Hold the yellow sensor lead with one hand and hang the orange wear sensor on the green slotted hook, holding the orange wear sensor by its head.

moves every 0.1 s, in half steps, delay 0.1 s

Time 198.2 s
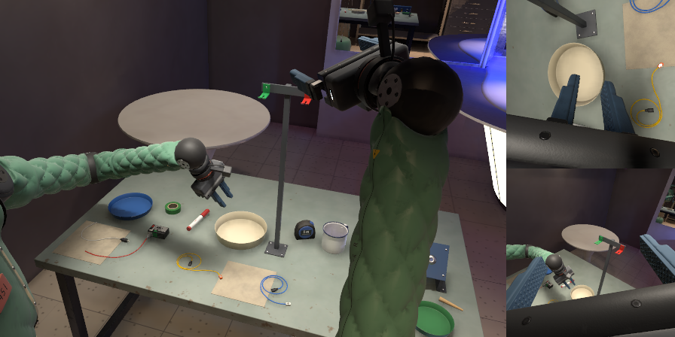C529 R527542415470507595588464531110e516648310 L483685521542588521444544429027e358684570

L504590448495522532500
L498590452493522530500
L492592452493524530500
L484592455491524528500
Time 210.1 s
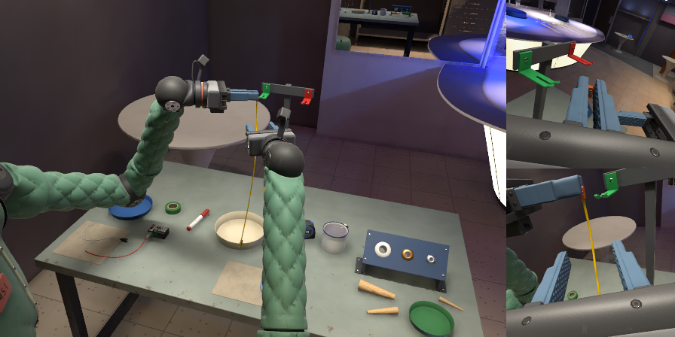C529 R504610504477505597597500523050e506685352 L503594515599504512512492401008e395694553

hold
hold
hold
hold
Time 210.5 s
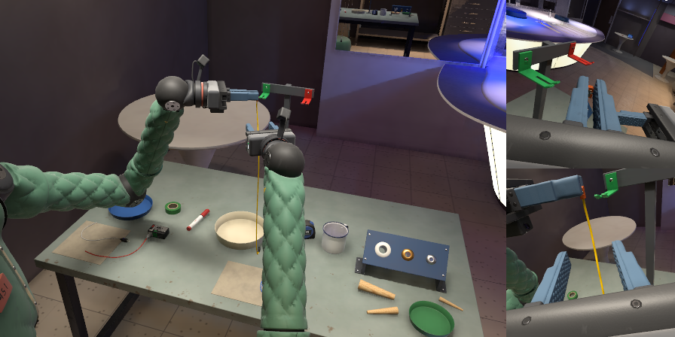C529 R504610504477505597597500523050e506685352 L503594515599504512512492401008e395694553

hold
hold
hold
hold
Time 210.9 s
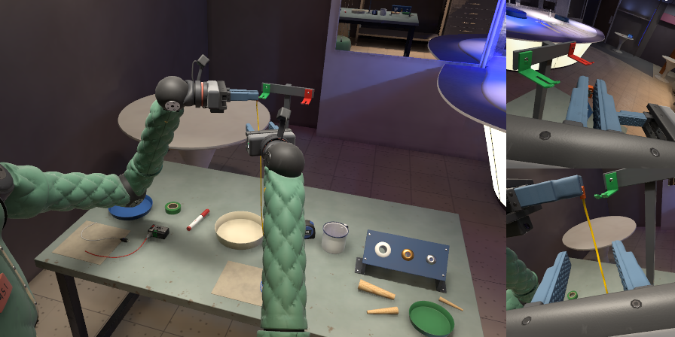C529 R504610504477505597597500523050e506685352 L503594515599504512512492401008e395694553

R498498508500500500497e493506520
R497500524500500500486
R492502538
R490502542
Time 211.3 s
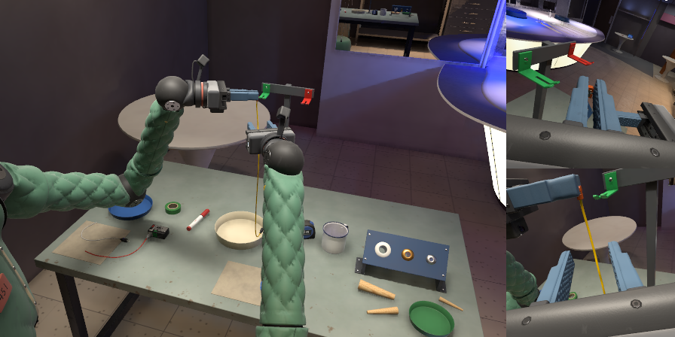C529 R504611509477505597597500523036e505685357 L503594515599504512512492401008e395694553

R492498536
R493496522
R496496508
hold
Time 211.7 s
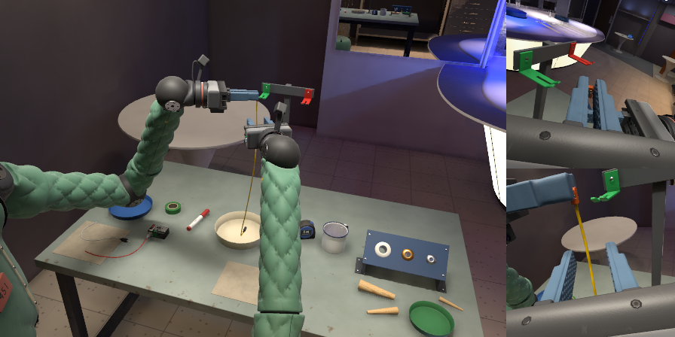C529 R503612515477505597597500523036e504684361 L503594515599504512512492401008e395694553

hold
R496498498500500500464
hold
hold
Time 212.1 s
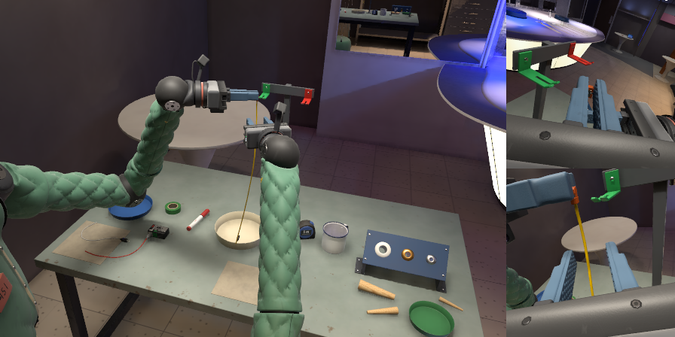C529 R503612515477505597597500523019e504684362 L503594515599504512512492401008e395694553

hold
hold
hold
hold
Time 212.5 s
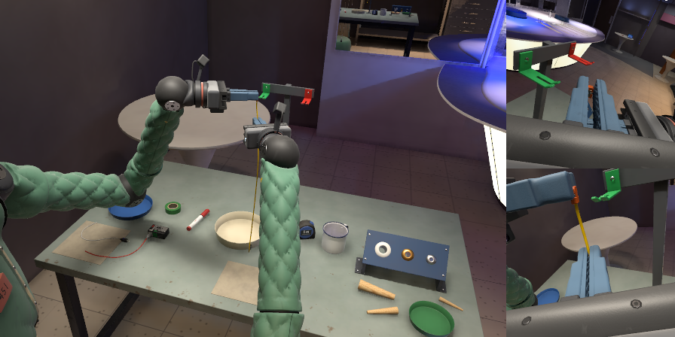C529 R503612515477505597597500523001e504684362 L503594515599504512512492401008e395694553

hold
hold
hold
hold
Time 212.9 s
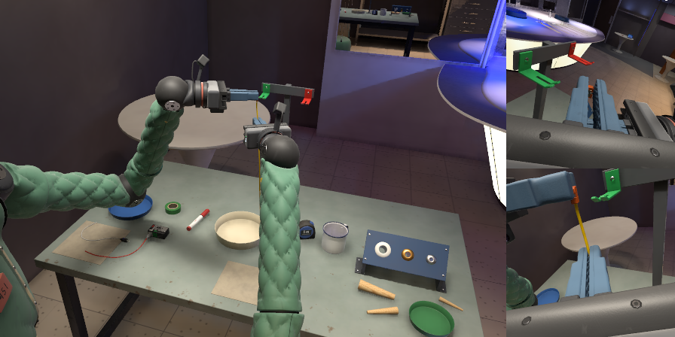C529 R503612515477505597597500523001e504684362 L503594515599504512512492401008e395694553

hold
hold
hold
hold
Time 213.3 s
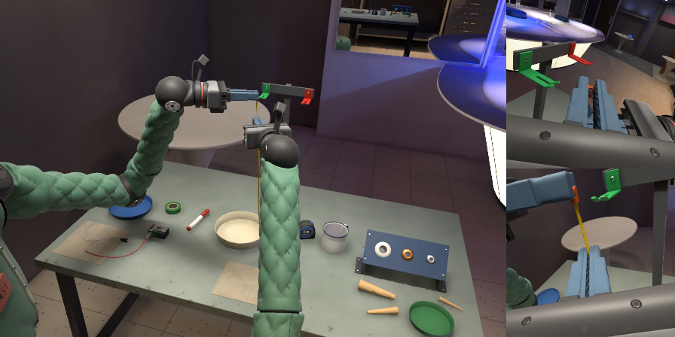C529 R503612515477505597597500523001e504684362 L503594515599504512512492401008e395694553

hold
hold
hold
hold
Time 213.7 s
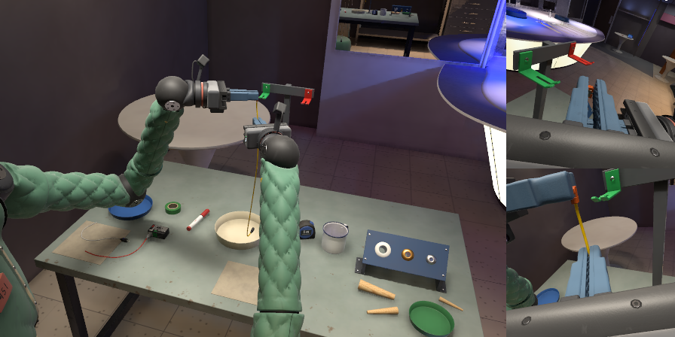C529 R503612515477505597597500523001e504684362 L503594515599504512512492401008e395694553

hold
hold
hold
hold
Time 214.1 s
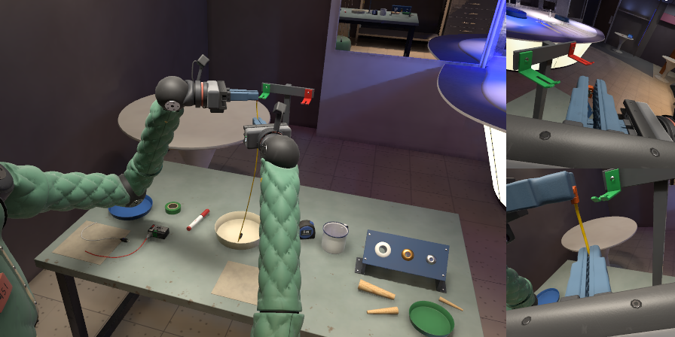C529 R503612515477505597597500523001e504684362 L503594515599504512512492401008e395694553

hold
hold
hold
hold
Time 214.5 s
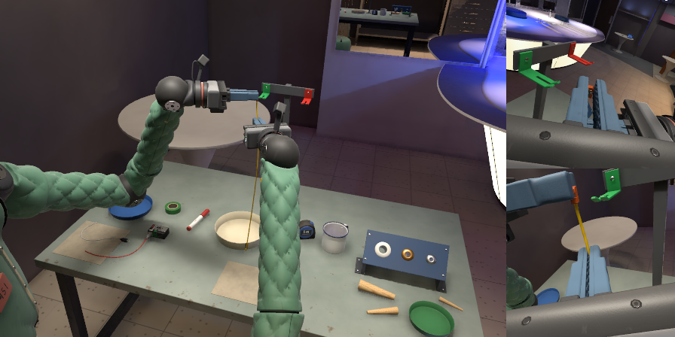C529 R503612515477505597597500523001e504684362 L503594515599504512512492401008e395694553

hold
hold
hold
hold
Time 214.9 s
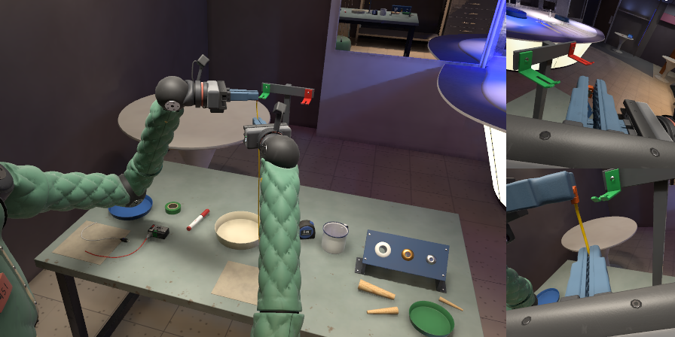C529 R503612515477505597597500523001e504684362 L503594515599504512512492401008e395694553

hold
hold
hold
hold
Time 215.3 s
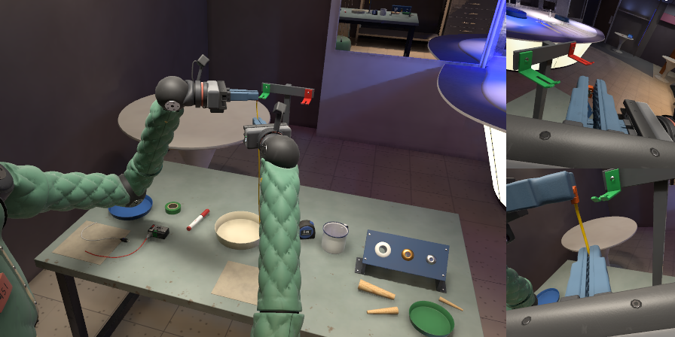C529 R503612515477505597597500523001e504684362 L503594515599504512512492401008e395694553

hold
hold
hold
hold
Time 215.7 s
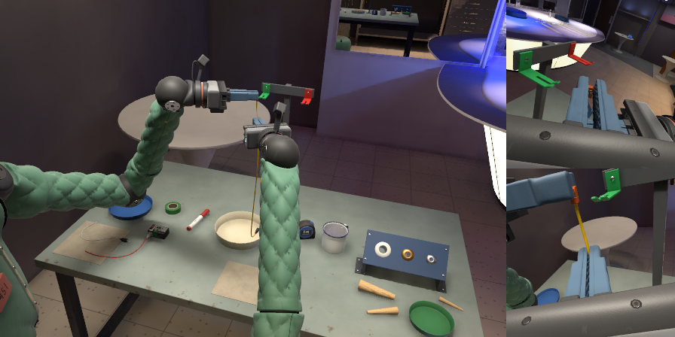C529 R503612515477505597597500523001e504684362 L503594515599504512512492401008e395694553

hold
hold
hold
hold
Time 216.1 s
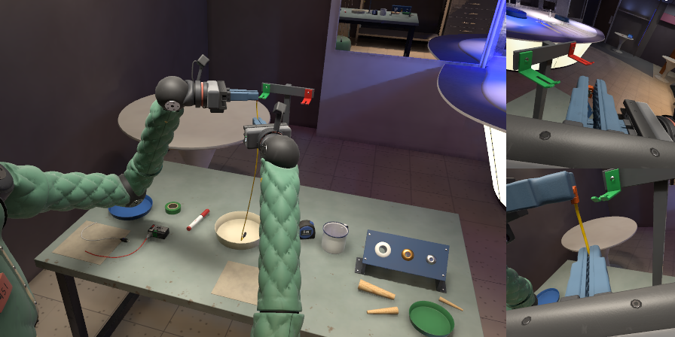C529 R503612515477505597597500523001e504684362 L503594515599504512512492401008e395694553

hold
hold
hold
hold
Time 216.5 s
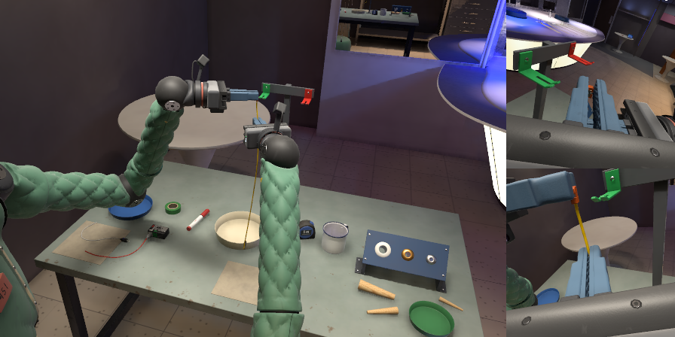C529 R503612515477505597597500523001e504684362 L503594515599504512512492401008e395694553

hold
R498496498
R500496506 L500496504
R499498516 L503498512
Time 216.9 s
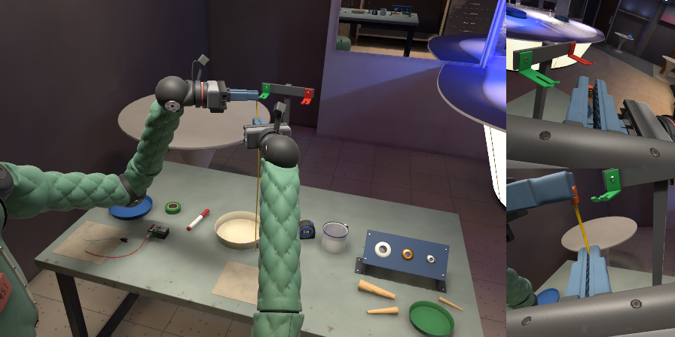C529 R503612516477505597597500523001e504684362 L503594516599504512512492401008e395694553

R501500528 L505498522
R502500534 L507498526
R504500534 L507498528
R505498530 L507498528
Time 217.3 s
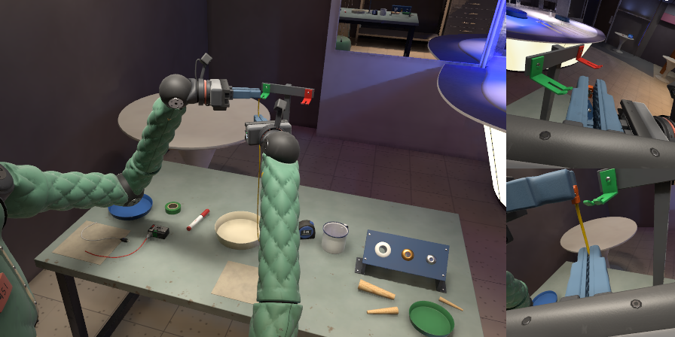C529 R504612522477505597597500523001e503683367 L505594521599504512512492401008e393694554

R507498526 L507496526
R505498524 L505496524
R505500522 L505500522
R505502520 L505502520
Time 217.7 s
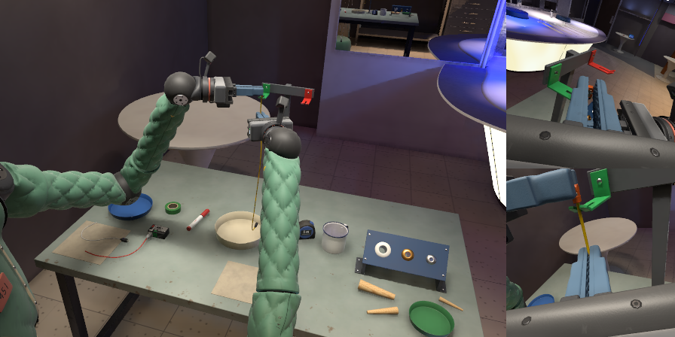C529 R505613529477505597597500523001e502681372 L507595527599504512512492401008e390694555

R505502518 L505502518
R503502516 L503502516
R502502510 L502502510
R500500504 L500500504
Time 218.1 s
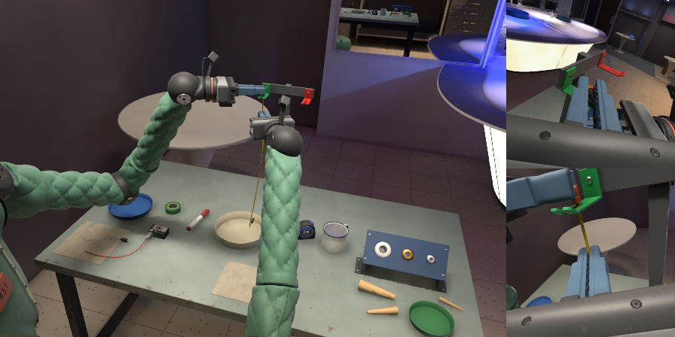C529 R507614533477505597597500523001e502680376 L508596532599504512512492401008e388695556

L500498498
hold
R500498496
hold
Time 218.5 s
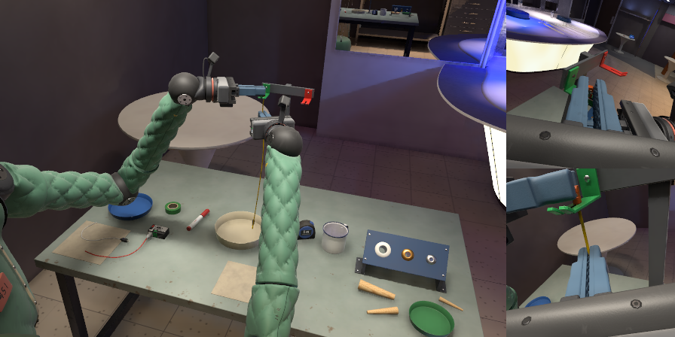C529 R507614534477505597597500523001e501680376 L508596532599504512512492401008e387695556

hold
hold
hold
hold
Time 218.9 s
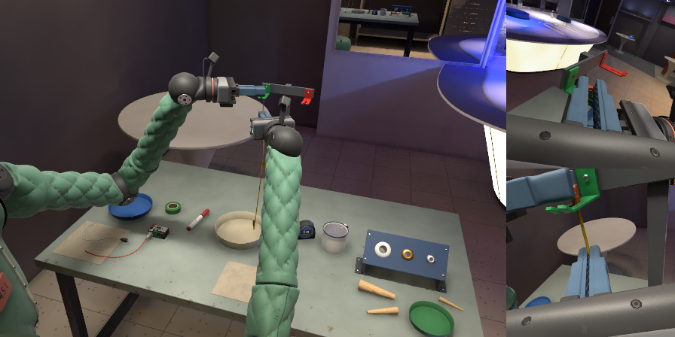C529 R507615534477505597597500523001e501680377 L508596532599504512512492401008e387695556

hold
hold
hold
hold
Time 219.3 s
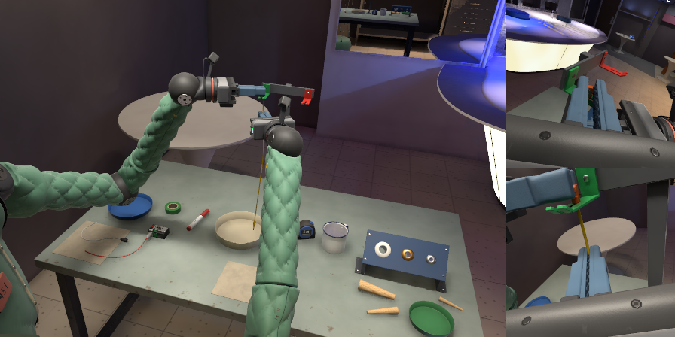C529 R507615534477505597597500523001e501680377 L508596532599504512512492401008e387695556

hold
hold
hold
hold
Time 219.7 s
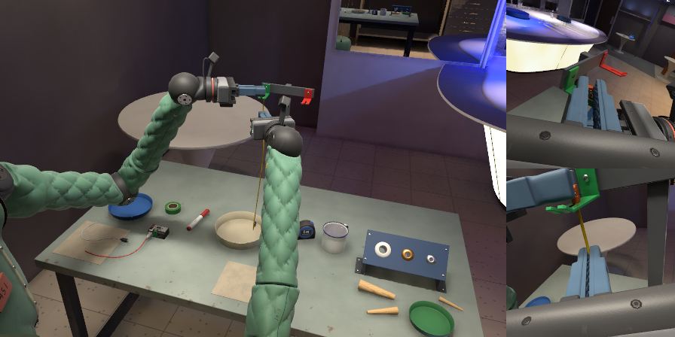C529 R507615534477505597597500523001e501680377 L508596532599504512512492401008e387695556

L498496496500500500511
hold
hold
hold
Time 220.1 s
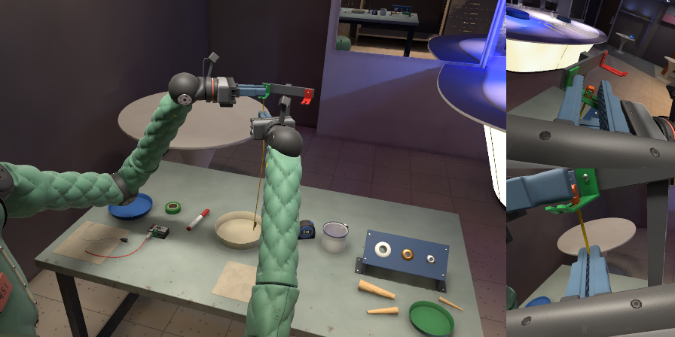C529 R507615534477505597597500523001e501680376 L508596532599504512512492401019e388695556

R496496496500500500540 L496494496
R496496496500500500540 L492492496
R498496494500500498540 L484486495
R503494482500500498522 L468480493
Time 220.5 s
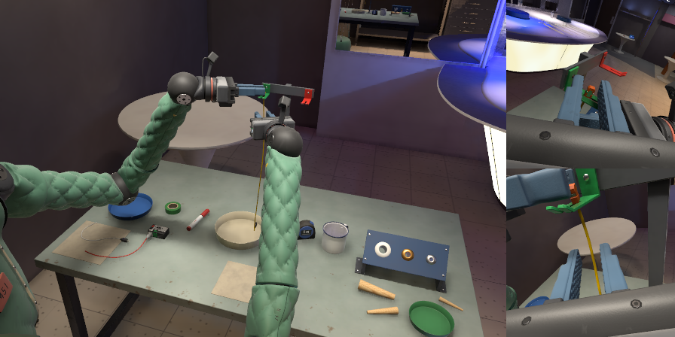C529 R507615534477505597597500523034e501681376 L507596532599504512512492401019e387695556

R506494466 L450476490500500500505
R511492438 L431474487
R516490417 L419470484500500500508
R522490405e507524440 L415470482
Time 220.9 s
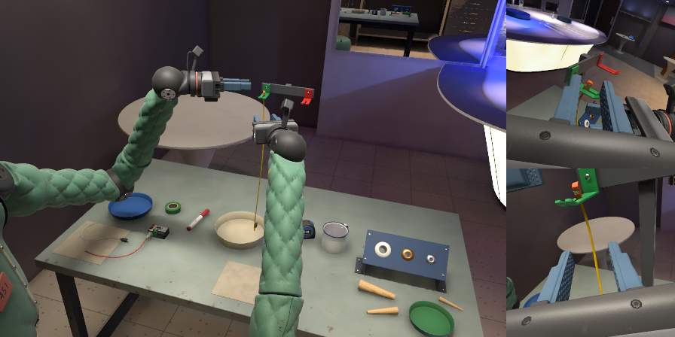C529 R510614522477506597597499523041e504682367 L493591531599504512513492401030e381692560

R522492409 L419472484
R517494427 L434480489
R510494448 L454484494
R503496474 L478490497
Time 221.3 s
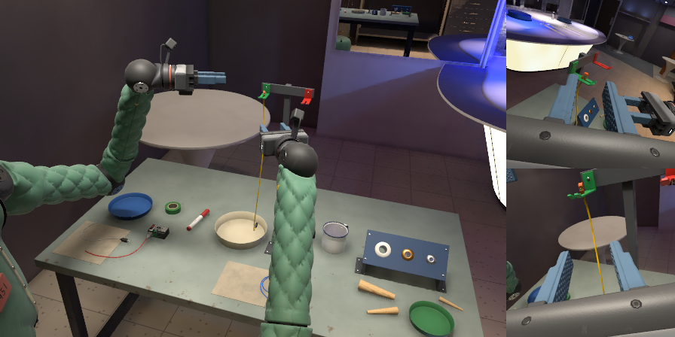C529 R513613507477505597597499523045e505685355 L479586529599504512513492401030e373690564

hold
hold
hold
hold
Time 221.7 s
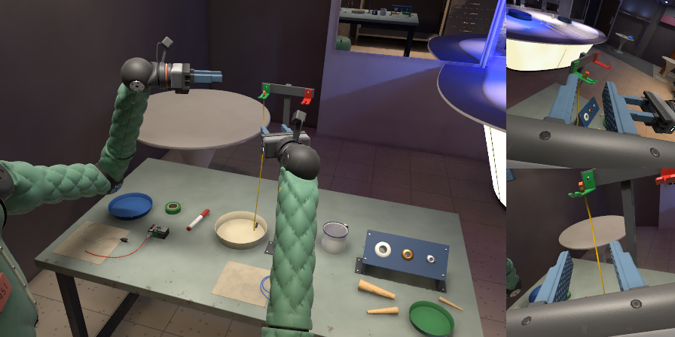C529 R514613506477506597597500523045e505685354 L479586529599504512513492401030e373689564

L496496494
L496496494
R498496496 L496494496
L498494496
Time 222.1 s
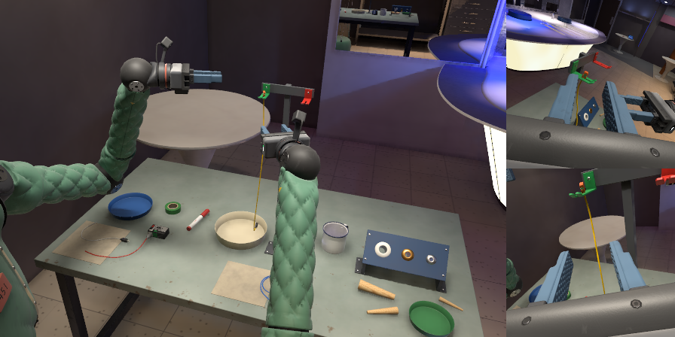C529 R514613506477505597597499523045e505685354 L478586528599504512512492401030e373689564

hold
hold
hold
hold
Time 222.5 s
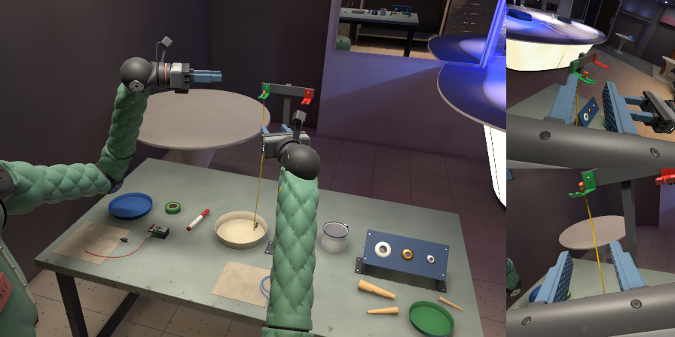C529 R514613506477505597597500523045e505685354 L478586528599504512513492401030e373689564

hold
hold
hold
hold
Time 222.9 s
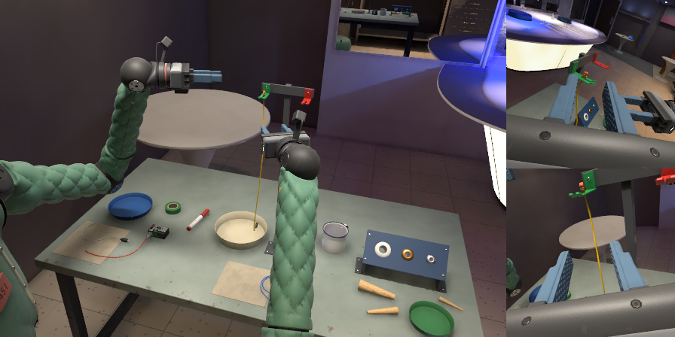C529 R514613506477505597597499523045e505685354 L478586528599504512513492401030e373689564

done
